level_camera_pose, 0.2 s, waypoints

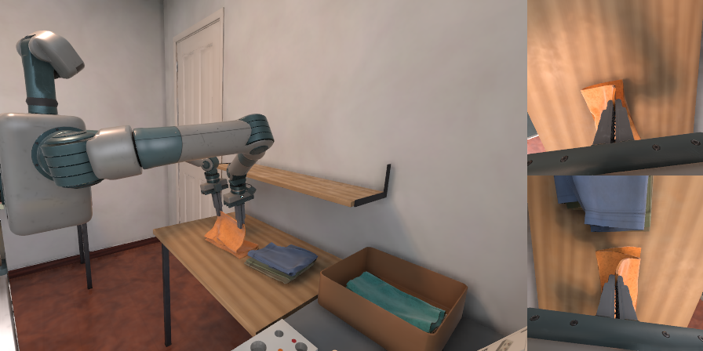R -83 437 1092, 8 98 18, -76 18 -63, 3. L -202 435 1233, 19 98 4, 76 -17 63, 3. Base. Camera 564, 1 19 98, 100 -4 0
R479609523508598518424518437003 L449609558519598504576483563003 B500500500

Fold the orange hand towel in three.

R478604522509598519424519438004 L449603558520598506576481563004
